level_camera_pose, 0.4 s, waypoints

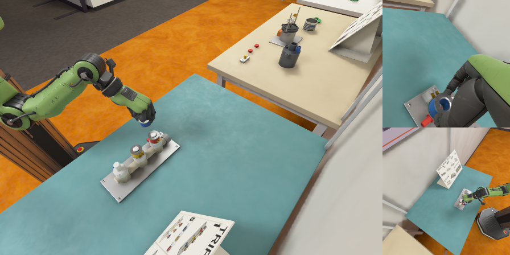R -178 506 456, 0 100 0, 97 0 -26, 18, tips 15 23 124, 16 68 125, 6 45 63, -11 43 56. Base. Camera 641, -3 77 63, 100 4 0
R455627364500600500597500474018t500500500i500500500m500500500r500500500 B500500500

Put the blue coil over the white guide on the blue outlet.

R443622336500600500572500431003t501514497i501486497
